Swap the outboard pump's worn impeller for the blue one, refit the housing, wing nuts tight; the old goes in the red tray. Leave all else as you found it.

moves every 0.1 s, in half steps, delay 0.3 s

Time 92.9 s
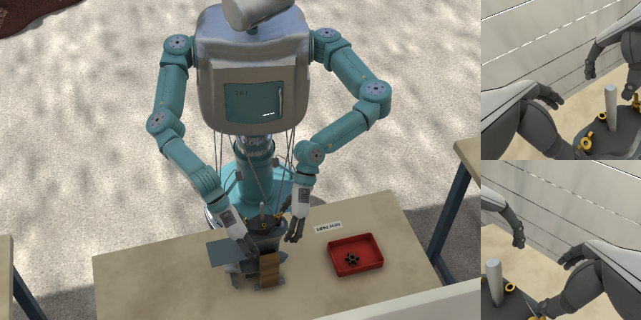C549 R491847481533594511531500405074t518505625i524594626m506594625e432813560 L520847493466594495485500599085t515506623i524407626m507406626e588797569

R498502524t498493499e472506505 L485500481t500493501e475496491
R506502524t499491499 L481500485t501492501
R514500520t500491499 L476498492t503492501
R521500516t502491499 L475500499t504493501
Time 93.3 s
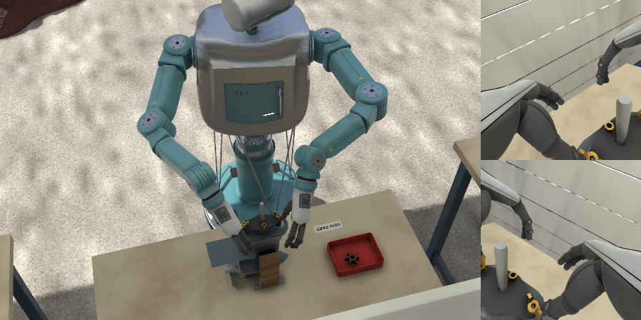C549 R488847486532594511531500405074t513505625i524594626m506594625e423815562 L519847488466594495485500599083t511505623i524407626m507406626e584798567

R524500510t503493499 L476500506t506495501
R525500503t504494499 L478500515t507497501
R527498496t506497500 L481500521
R524498488t506499500 L488500525t507502500
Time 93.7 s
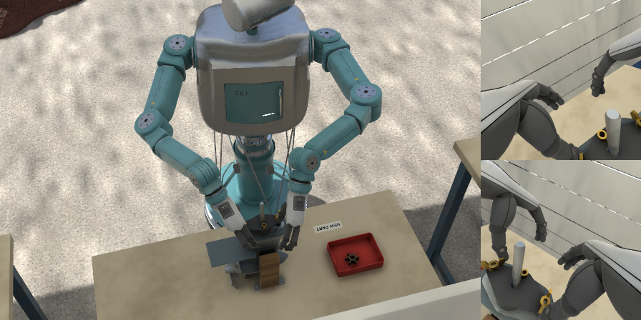C549 R492847489532594511532500405081t510497624i524594626m506594625e423815562 L515847487466594495485500599075t511497624i524407626m507406626e580798566

R519498482t507502501 L497502525t505505500
R515498478t506504501 L505502526t504507500
R506496475t505505501 L514502523t501509499
R498498474t504507501 L519502517t499509499
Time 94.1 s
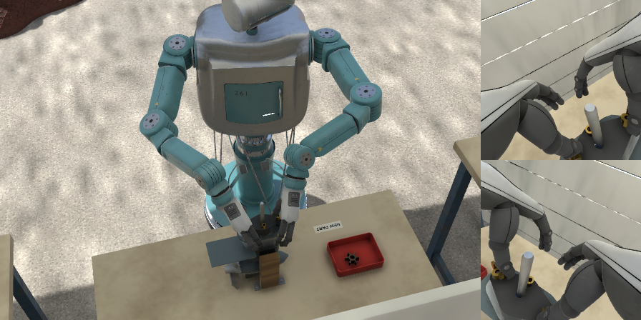C549 R496848487532594512532501405085t514493623i524594626m506594625e428815561 L513847491466594495485500599071t518493625i524407626m507406626e581797566

R491498476t501508501 L524504510t496509499
R484498480t498508501 L525504503t495507499e518492508
R478498485t496508501 L527504496t493505499e514494506
R475500494t495506501 L526502489t493503499
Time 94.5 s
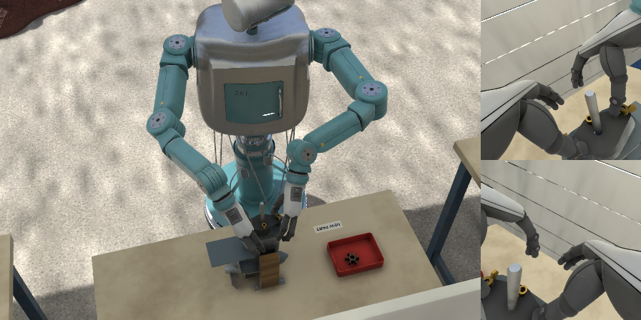C549 R496847483532594512532501405084t520495624i524594626m506594625e432813560 L515847494466594494485500599077t521499625i524407626m507406626e585797567

R473502501t493504501 L522502482t492500499
R476504506t492502500 L513502476
R478502512t492499500 L505502476t495496500
R485502519t493497499 L496500476t497495501
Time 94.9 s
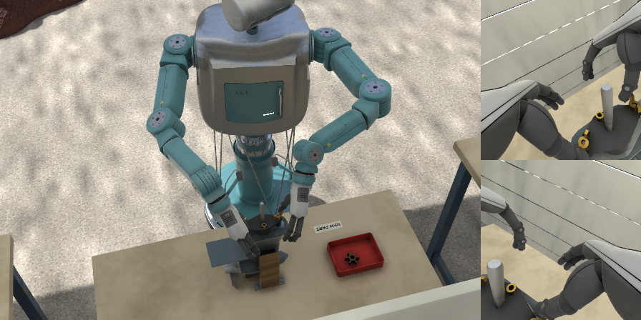C549 R492847481533594511532500405076t521503625i524594626m506594625e432812560 L520847493466594495485500599085t517507624i524407626m507406626e587796569

R495502524t496495499 L489500480t498494501
R501502524t497493499 L482500484t501494501
R508500523t499492499 L478500488t502493501
R515500519t501492499 L476500495t504493501
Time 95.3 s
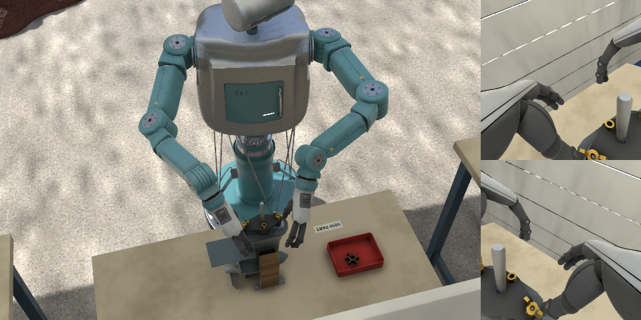C549 R489847485532594511531500405073t512506625i524594626m506594625e424815562 L520847488466594495485500599084t511505623i524407626m507406626e584797567

R521500513t503492499 L474500502t505493501
R525500506t504493499 L476500509t507495501
R527500499t506494500 L478500518t507497501
R526498492t507496500 L484500524t508500501
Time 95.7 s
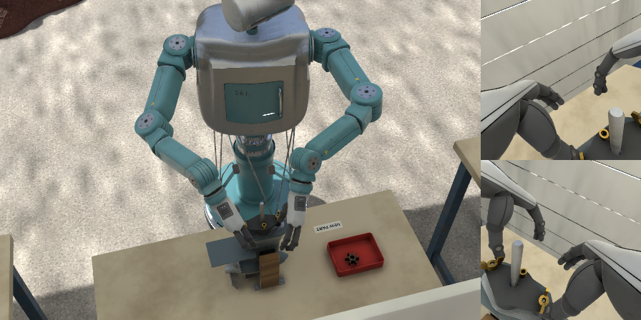C549 R490848488532594511532500405077t510502624i524594626m506594625e422816562 L516847487466594495486500599079t510500624i524407626m507406626e581798566

R523498486t508499500 L492500527t506503500
R517498481499500499500t507502501 L499500525t505505500
R510496476t506504501 L508502526t503508500e521490508
R503496475t505505501 L515502522t500509499
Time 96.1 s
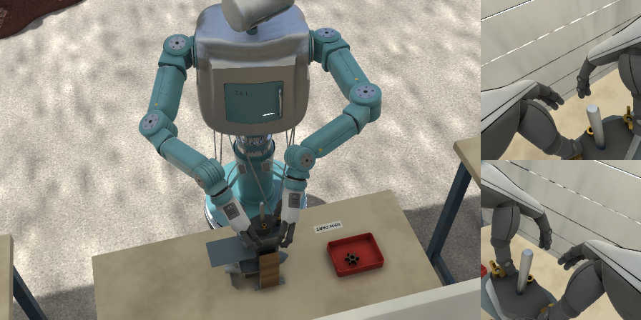C549 R495848487532594512532501405085t512494623i524594626m506594625e427815561 L513847490466594495485500599071t516493625i524407626m507406626e581798566

R496498476t503508501 L521504516t498509499
R486500477t500508501 L525504506t496508499
R479500481t498508501 L527502499t494507499
R478500488t495508501 L524502494t493505499
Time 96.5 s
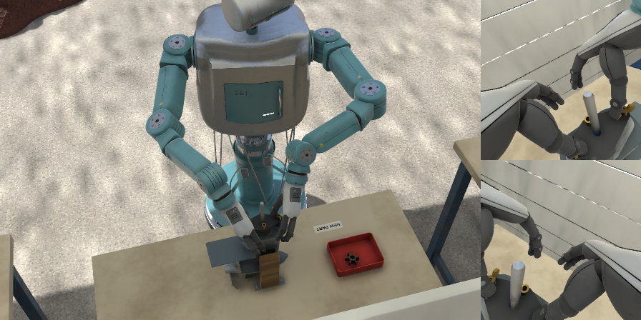C549 R496848483533594511532500405085t520494624i524594626m506594625e432814560 L515847494466594494485501599077t521498625i524407626m507406626e585796568

R475500497t494507501 L520502486t492502499
R474502505t492504501 L515502481t493499499
R477502511t492502500 L508502476t494496500
R484502510t492499500e472500502 L502500482t496495500
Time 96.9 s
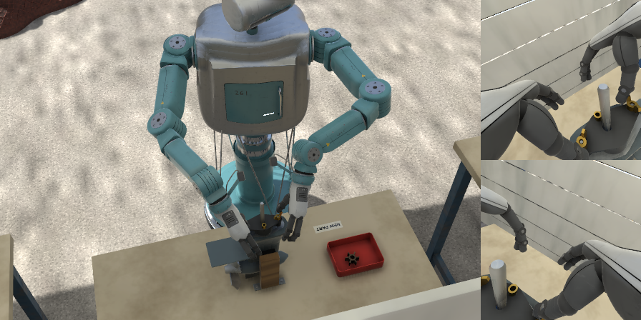C549 R493847481533594511532500405078t522501625i524594626m506594625e433813560 L519847494466594495485500599085t518506624i524407626m507406626e587796569

R491502505t493496499e484498501 L499500490t498494501
Rt495494499 Lt500494501
Rt497493499 Lt501494501
Rt499492499 Lt502493501
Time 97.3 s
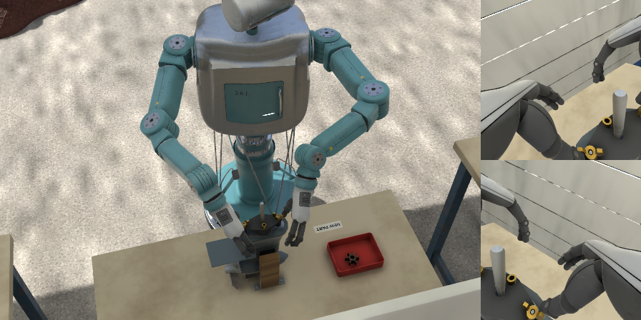C549 R489848483532594511532500405072t514507625i524594626m506594625e427814561 L520847490466594495485500599084t512505623i524407626m507406626e586797568

Rt500491499 Lt502493501
Rt501491498 Lt502493501
Rt501491498 Lt502493501
Rt502492498 Lt503494501
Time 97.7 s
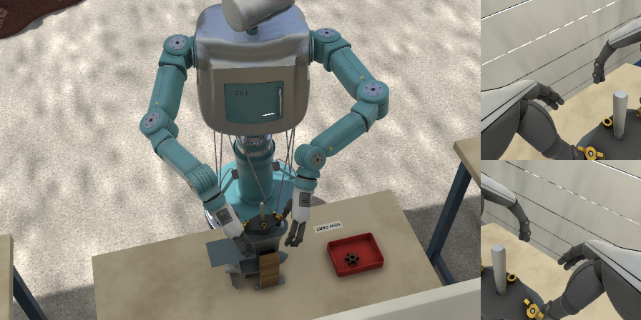C549 R489848483533594511532500405076t512503625i524594626m506594625e427814561 L520847490466594495485500599081t513503624i524407626m507406626e586797568

Lt503494501
Rt502494499
hold
Rt503495500 Lt503496501
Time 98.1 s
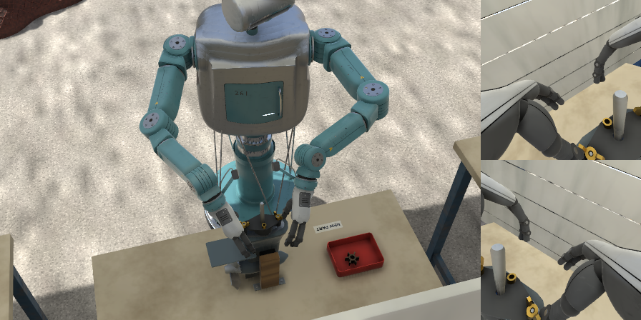C549 R489848483533594511532500405080t513499624i524594626m506594625e426814561 L520847490466594495485500599079t514500624i524407626m507406626e586797568

hold
Rt503496500
Rt503497500 Lt502497500
Rt503498500 Lt502497500
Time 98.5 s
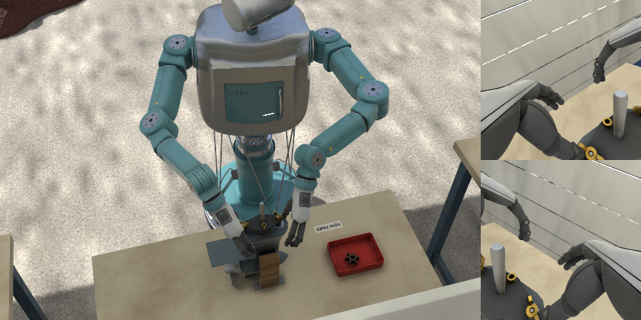C549 R489848483533594511532500405081t514498624i524594626m506594625e426814561 L520847490466594495485500599078t515499625i524407626m507406626e586797568

R498498507 L497500494
R497498514t503499500 L493500487
R499500523 L488498484t502497500
R504502524 L482498484
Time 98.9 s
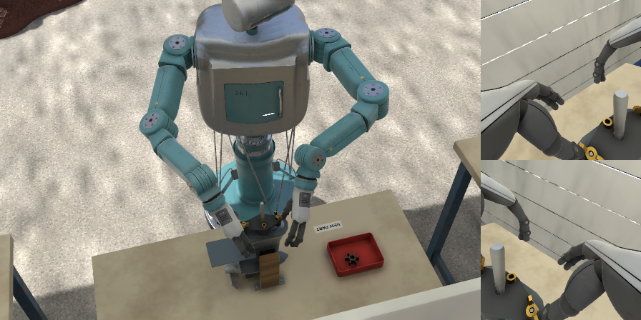C549 R489848483533594511532500405081t514498624i524594626m506594625e426814561 L520847490466594495485500599078t515499624i524407626m507406626e586797568

R511502523 L478500491
R518500519t503497499 L476500498
R522500512 L474500508t503500501
R525500503 L478500515
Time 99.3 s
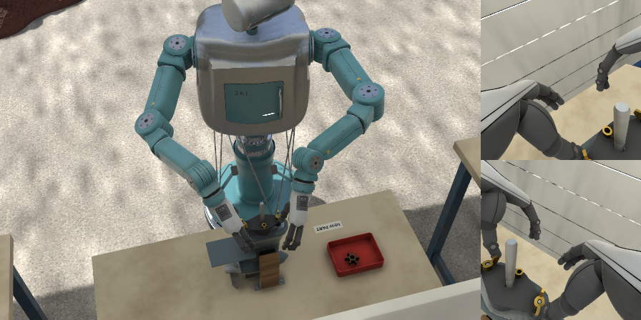C549 R490848488533594511532500405079t515500624i524594626m506594625e422816562 L517847487466594495485500599076t514498624i524407626m507406626e581798566

R526500495 L484500521t504503500
R526500489t504501501 L490500524t504504500e508492503
R520500484t504502501 L497500525t503506500e513488505
R513500479t503504501 L505502526t502507499
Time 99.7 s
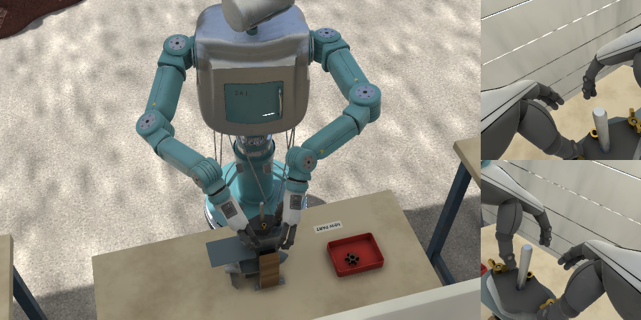C549 R493848489533594511532500405082t515497623i524594626m506594625e423816562 L513847488466594495486500599074t515496625i524407626m507406626e580798566

R503498475t502506501 L514502523t500507499
R498498474t501507501 L519502517t498507498
R489500477t500508501 L524502510t496507499
R482502481t498508501 L525502503t495506499
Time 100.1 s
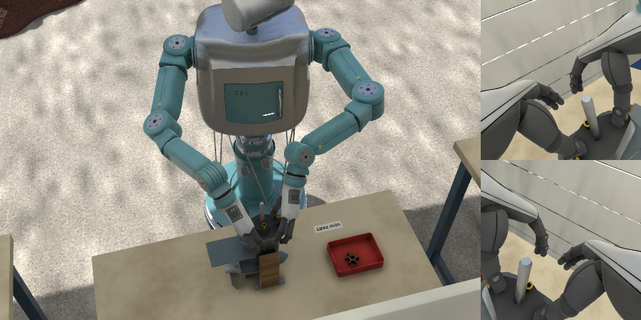C549 R496848485533594511532500405084t518495624i524594626m506594625e431814561 L513847494466594495485500599077t520498625i524407626m507406626e583796567

R476502487t496507501 L526502495t494504499
R473502492 L523502486t493500499
R472502499t494504500 L519502479t494497500
R474502508t493501500 L513500476t494496500
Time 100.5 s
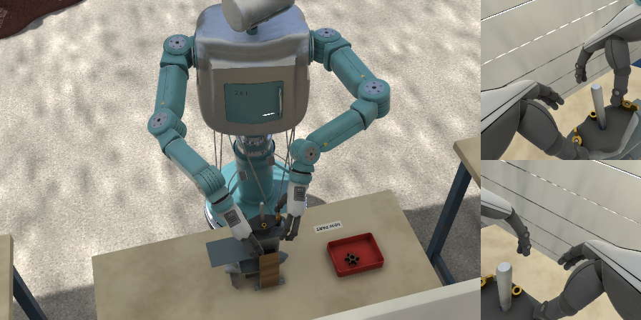C549 R495848482533594511532500405079t520500624i524594626m506594625e433813560 L517847495466594495485500599084t519506624i524407626m507406626e587796568

R478502515t493499499 L505500476t496495501
R487502521t495496499 L496500476t497494501
R495502524t497494499 L488500478t499494501
R501502524t499492499 L482500484t502493501
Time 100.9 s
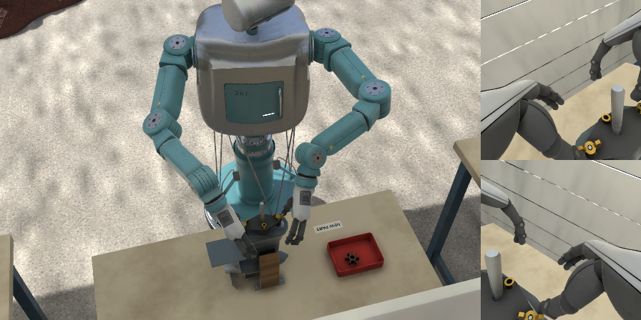C549 R490848482533594511532500405073t516506625i524594626m506594625e429814561 L521847491466594495485500599084t513505623i524407626m507406626e587797568

R508502523t499491499e482500504 L476500490t503494501
R515500519t501492499 L473500495t505494501
R521500510t503492500 L477500502t505495501
R524500505t504493500 L480500511t507496501
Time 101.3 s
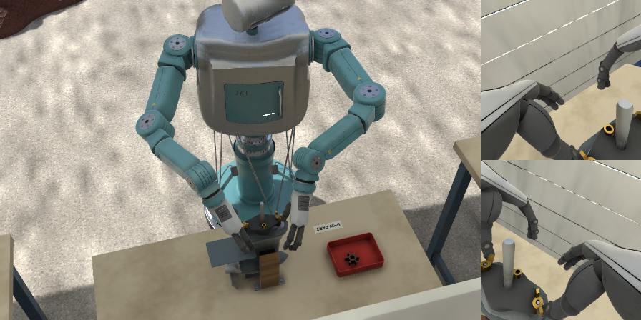C549 R489848487532594511532500405075t511504624i524594626m506594625e422816562 L518848487466594495486500599080t510502624i524407626m507406626e582798566

R523500501t506495500 L484500518
R520500500t507498500 L487500524t507501500e504490502
R517500498t507500500 L492500521t506504500
R513498493t507503501 L495502515t506506500
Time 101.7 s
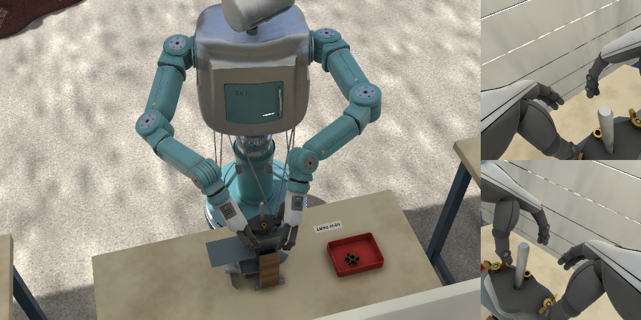C549 R493848488532594511532500405083t510496624i524594626m506594625e424816562 L514848488466594495486500599073t513495625i524407626m507406626e580798566

R513498490t507504501 L500504514t504508500
R512498486t507505501 L504504516t502509499
R507498485t506506501 L507504516t499509499
R507498485t505508501 L510504513t497509498
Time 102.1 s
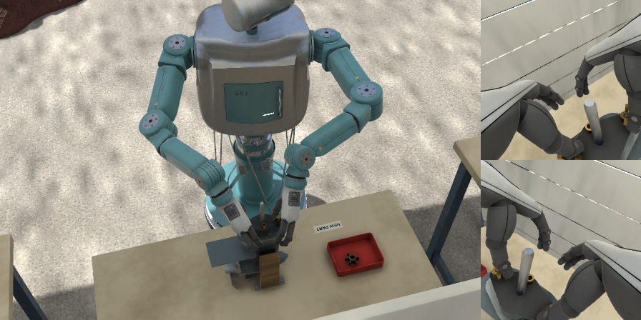C549 R495848488532594511532500405085t514494623i524594626m506594625e427815561 L513847491466594494485500599073t519495625i524407626m507406626e582797566

R506498483t503509501 L514506512t495510498
R500498480t502510502 L517506509t494510498
R499498479t500512502 L518508508t492510498
R498498477t498514502 L520508503t489510498
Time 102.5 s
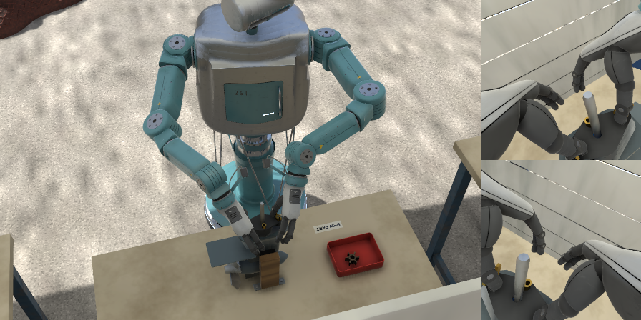C549 R496849486532594512532501405085t518494623i524594626m506594625e429815561 L514847493466594494485500599075t522497625i524407626m507406626e583797567

R496498479t496518502 L523510503t487511498
R493500479t494521502 L525510501t485511498
R493500479t492523502 L527510499t483510497
Rt490524502 L526512498501502499500t481510497
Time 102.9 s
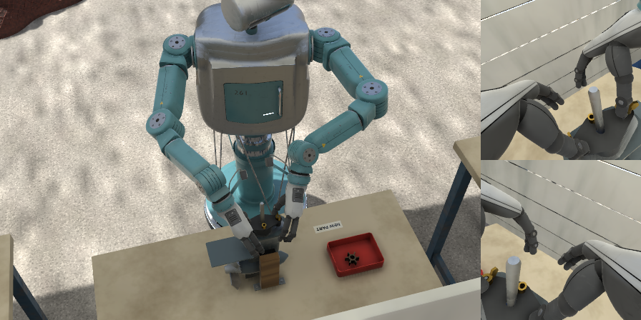C549 R495849484533594512532501405090t523489623i524594626m506594625e432814560 L516848494466594494485501599077t524499624i524407626m507406626e585797568

R493498481t489525502 L526512498
Rt487526502 Lt478509497
Rt486526502 L523512498t474507496
Rt484527501 Lt471506496
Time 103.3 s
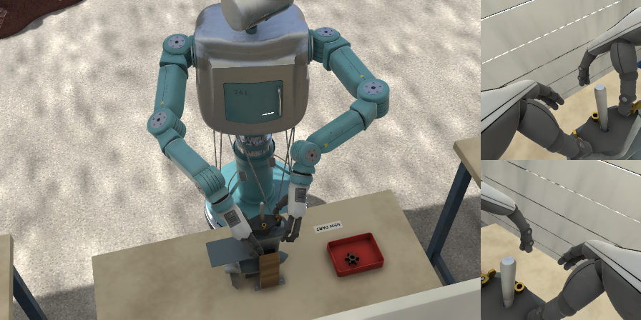C549 R495849483533594512532501405089t525489623i524594626m506594625e433814560 L517848494465593494484500599080t527501624i524407626m507406626e587797568

Rt483529501 Lt469505495
Rt481530501 Lt468504495
Rt480530500 Lt468503495
Rt479531499
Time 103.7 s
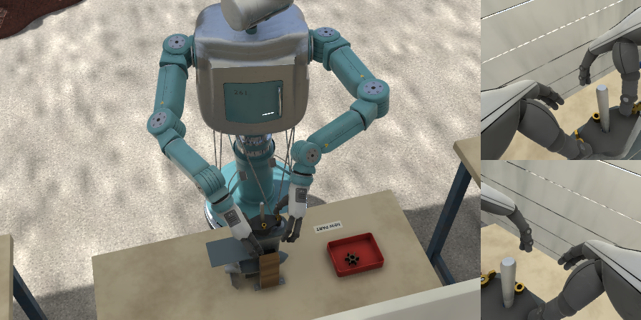C549 R495849483533594511531501405088t523491623i524594626m506594625e433813560 L518848494465593494483500599081t525503624i524407626m507406626e587797568

Rt479533499 Lt472502495
R491502479t479533498 Lt473502494
Rt479534498 Lt473503494
R493502484 L517510498t474504494
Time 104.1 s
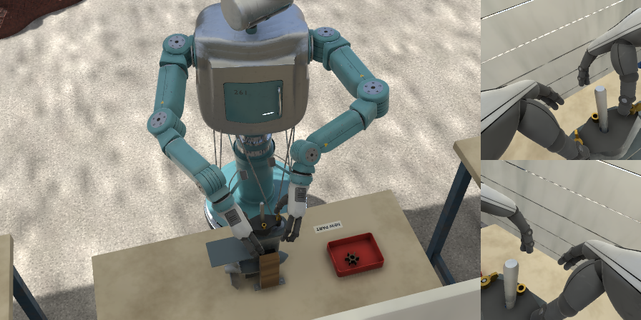C549 R495849483533594512531501405087t520492623i524594626m506594625e433813560 L517847494465593494483500598082t521503624i524407626m507406626e587797568

R501500501t479535497 L500506500t477505495
R504486507t481535497 L490492501t481502496
R501466504 L476468501t505495503e490476498
R477446499500492497500t493528497 L496452507500506503500t512493505
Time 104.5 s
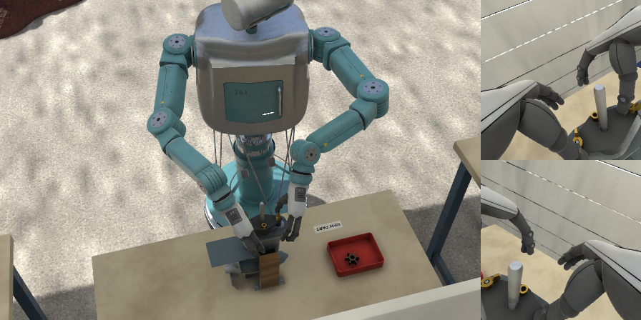C549 R496848484533594511531501405084t515495624i524594626m506594625e433814560 L518848495466594494482500598087t508508621i524407626m507406626e586797568

R442438497503486489500t494522497 L531446518500510508500t512493504
R410444498506480486500t493513498 L560452531500516517500
R404458506510476482500t509482503 L577458540500520520500t505499501
R401462509509476480500t512475503 L587464545499522523500
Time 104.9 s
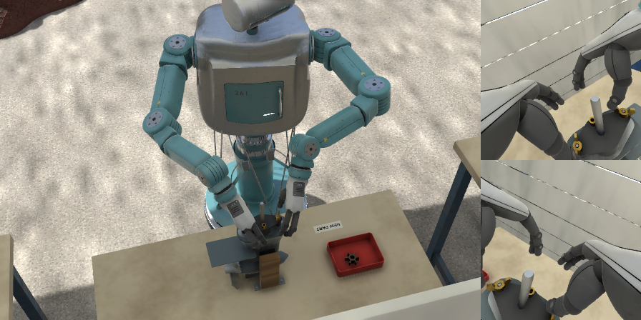C549 R495841487534593512533500406058t503521623i524594626m506594625e429812560 L517841496464593495486500599082t508503623i524407626m507406626e586794568

R399466510509478480500t513477502 L588466543499524523500t502500500
R408472508509480483500t507488500 L575470539500520520500e569514561
R429478507507484487500 L560478531501516516500e548510548
R456486503506490492500 L538486519501510510500e529504533
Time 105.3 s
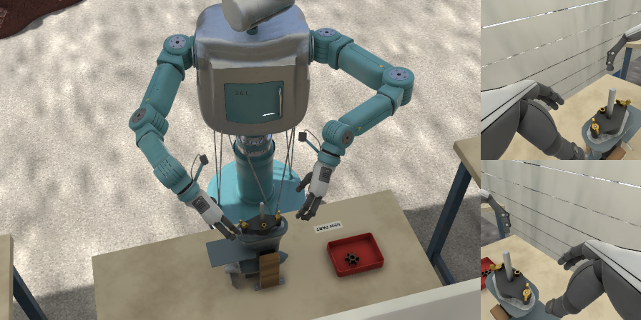C549 R473831489544586525549500413074t512505625i524594626m506594625e417810563 L534831505449586501503500600079t515501625i524407626m507406626e609796583

R480492502 L518494508500506506500e512502516
R496498501 Le503502503
hold
hold
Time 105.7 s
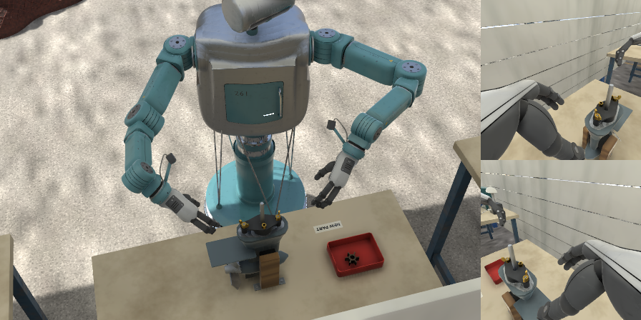C549 R462827490548582532556500417079t515500625i524594626m506594625e417806562 L543827510443582505511501599079t515501624i524407626m507406626e616797590

hold
hold
L500500500
hold
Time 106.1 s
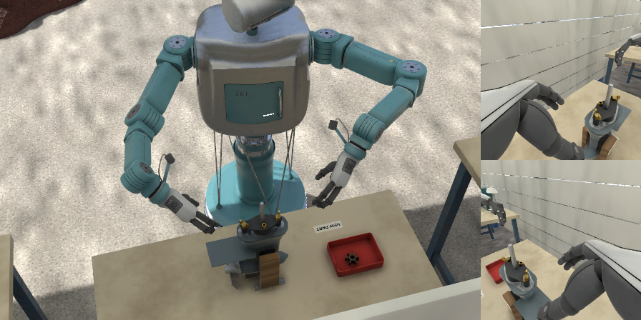C549 R462828490548582532555500417079t515500625i524594626m506594625e417806562 L543828510443582506511501599079t515501624i524407626m507406626e617797590

L499500501
hold
hold
hold
hold
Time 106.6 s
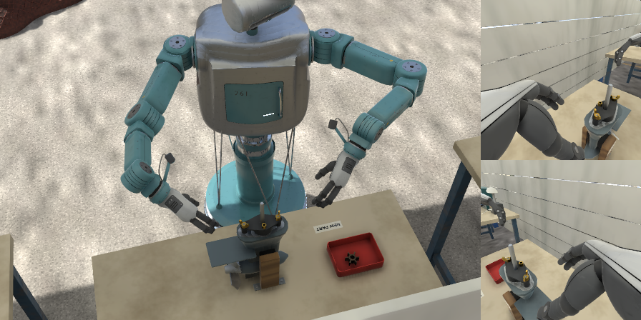C549 R462827490548582532555500417079t515500625i524594626m506594625e417806562 L543827510443582506511501599079t515501624i524407626m507406626e617797590

hold
hold
hold
hold
